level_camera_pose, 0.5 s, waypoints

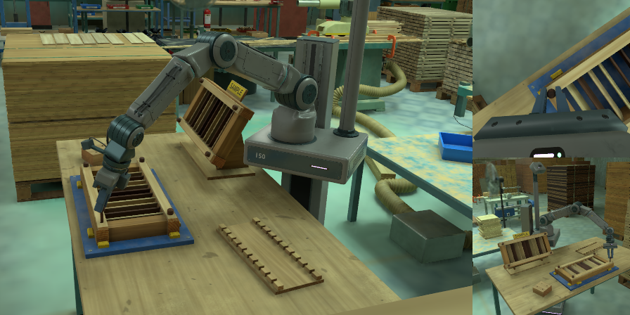R -329 636 1298, -34 94 6, 17 0 99, 16. Base. Camera 754, 1 35 94, 100 -4 0
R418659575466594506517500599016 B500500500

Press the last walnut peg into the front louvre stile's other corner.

R418662575466594506517500599000
